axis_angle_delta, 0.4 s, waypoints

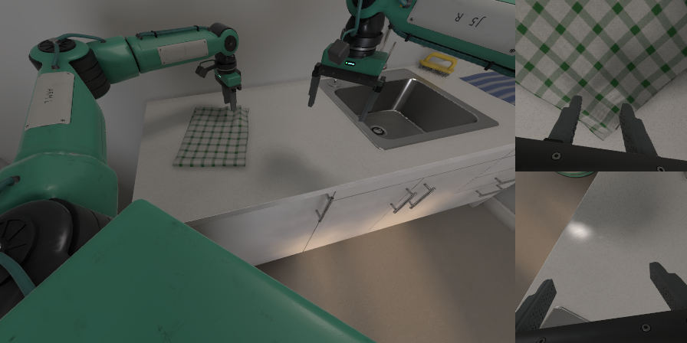R 572 85 1119, 0 0 -100, 0 100 0, 110. L 651 461 973, 0 1 -100, 48 88 1, 45. Camera 123 41 1383, 55 32 -77, 50 -87 0

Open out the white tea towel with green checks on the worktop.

right position: 0.0 0.0 0.0; rotation: 0.79 -0.60 -0.14 0.1
left position: -0.8 -1.4 -0.4; rotation: -0.01 0.01 -1.00 27.8
